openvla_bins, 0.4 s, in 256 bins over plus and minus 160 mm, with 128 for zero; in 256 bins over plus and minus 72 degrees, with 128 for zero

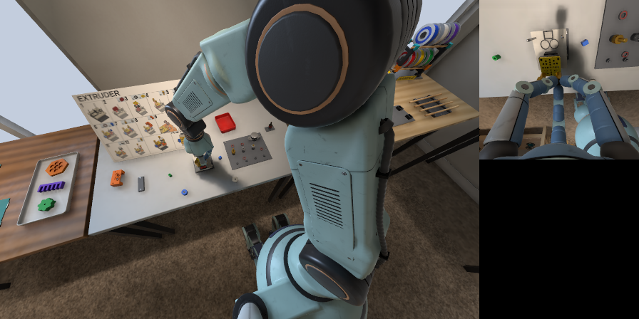R -141 -6 630, -1 48 88, 96 26 -13, 6, tips 0 -11 147, 10 4 147, -11 5 147. Base. Head -17 61. Camera 1450, 0 -48 -88

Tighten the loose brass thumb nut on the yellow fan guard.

128 126 125 128 87 53 9 128 128 128 129 128 128 128 128 128 128 128 128 128 128
